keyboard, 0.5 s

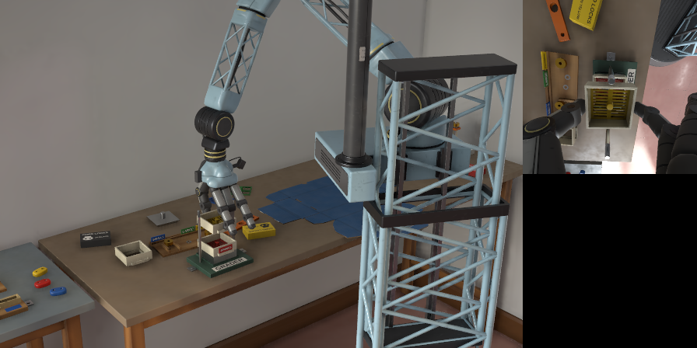R -129 937 1978, 0 100 0, 61 0 -79, 75, tips 0 -50 175, 30 125 157, 0 48 178, -30 122 159. Base. Camera 1078, 0 38 93, 100 0 0

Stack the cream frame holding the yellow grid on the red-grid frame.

> f20 x15
